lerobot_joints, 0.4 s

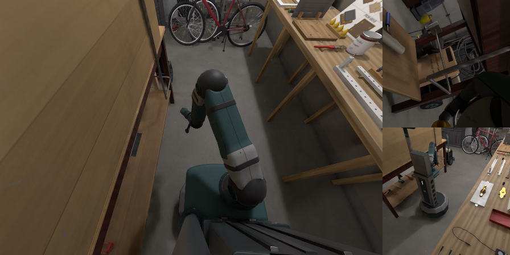R joints -25 55 117 -50 -28, 572 241 625, 49 -8 -87, 63 72 29, 10, tips 16 30 124, 16 65 125, 6 45 62. Torso joints 476. Base. Head 3 60. Camera 7 177 1411, 50 3 -87, 5 -100 0
{"j1.pos": -25.5, "j2.pos": 54.6, "j3.pos": 117.3, "j4.pos": -50.4, "j5.pos": -28.2, "grip.pos": 10, "thumb_x.pos": 15.7, "thumb_y.pos": 30.0, "thumb_z.pos": 124.2, "index_x.pos": 16.1, "index_y.pos": 65.2, "index_z.pos": 125.0, "middle_x.pos": 6.3, "middle_y.pos": 44.9, "middle_z.pos": 62.4, "t1.pos": 476.2, "forward.pos": 0.0, "left.pos": 0.0, "turn_left.pos": 0.0, "pan.pos": 3.0, "tilt.pos": 60.0}

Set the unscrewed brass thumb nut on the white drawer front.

{"j1.pos": -25.1, "j2.pos": 38.3, "j3.pos": 127.8, "j4.pos": -47.9, "j5.pos": -20.3, "grip.pos": 0, "thumb_x.pos": 17.3, "thumb_y.pos": 44.0, "thumb_z.pos": 120.2, "index_x.pos": 17.2, "index_y.pos": 52.4, "index_z.pos": 121.2, "middle_x.pos": 6.3, "middle_y.pos": 44.4, "middle_z.pos": 63.1, "t1.pos": 476.2, "forward.pos": 0.0, "left.pos": 0.0, "turn_left.pos": 0.0, "pan.pos": 3.0, "tilt.pos": 60.0}
